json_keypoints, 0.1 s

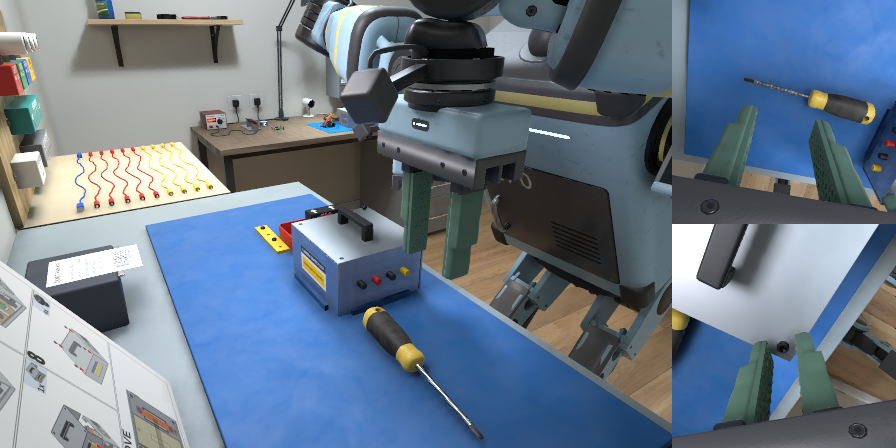R 405 28 112, 0 0 -100, -76 -66 0, 19. L 545 221 199, 0 0 -100, 0 -100 0, 40. Base. Camera 773 461 365, -44 -80 -40, -87 49 -1
{"right": {"points": [404.5, 28.0, 231.7, 419.1, 40.3, 111.6, 390.0, 14.9, 111.7]}, "left": {"points": [544.8, 220.3, 319.0, 544.5, 190.3, 198.9, 544.7, 250.7, 199.1]}, "base": [0.0, 0.0, 0.000]}

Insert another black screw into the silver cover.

{"right": {"points": [404.8, 27.9, 232.4, 420.2, 40.8, 112.3, 389.5, 14.1, 112.4]}, "left": {"points": [544.6, 220.3, 318.8, 544.3, 190.4, 198.7, 544.6, 250.8, 198.9]}, "base": [0.0, -0.1, 0.000]}
